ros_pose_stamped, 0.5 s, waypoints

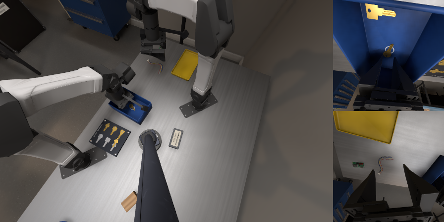R 324 -235 140, 0 -2 -100, -87 49 -2, 75. L 209 22 23, 24 5 -97, -45 89 -6, 28. Camera -110 -25 619, 32 -16 -93, -45 -89 0
right_pose: {position: {x: 0.3239, y: -0.2346, z: 0.1403}, orientation: {x: 0.506, y: -0.863, z: 0.012, w: 0.005}}
right_gripper: {position: 0.0745}
left_pose: {position: {x: 0.2088, y: 0.0215, z: 0.0234}, orientation: {x: -0.233, y: 0.965, z: -0.002, w: 0.124}}
left_gripper: {position: 0.0280}

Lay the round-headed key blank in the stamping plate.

right_pose: {position: {x: 0.3239, y: -0.2345, z: 0.1403}, orientation: {x: 0.506, y: -0.863, z: 0.012, w: 0.005}}
left_pose: {position: {x: 0.2083, y: 0.0190, z: 0.0277}, orientation: {x: -0.417, y: 0.903, z: 0.049, w: 0.093}}
